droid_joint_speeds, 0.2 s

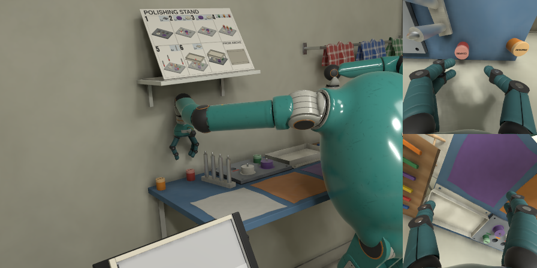R joints 111 70 -80 110 102 -86 -73, 464 -180 181, 0 0 -100, -73 68 1, 126, tips 0 -75 146, 12 74 147, -12 74 147. L joints 75 73 -43 66 -101 88 110, 597 479 119, 14 2 -99, -19 98 0, 52, tips 0 35 145, 12 -34 147, -12 -34 147. Torso joints 430. Base. Camera -974 928 558, 93 -31 -21, -33 -94 -7

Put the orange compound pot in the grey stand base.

[0.00, 0.00, 0.00, 0.00, 0.00, 0.00, 0.00, 0.00, 0.000, 0.000, 0.000, 0.000, 0.000, 0.000, 0.000, 0.000, 0.000, -0.17, 0.17, 0.06, -0.21, 0.13, -0.12, -0.46, 0.58, 0.000, 0.000, 0.000, 0.000, 0.000, 0.000, 0.000, 0.000, 0.000, 0.000, 0.000, 0.000, 0.00]
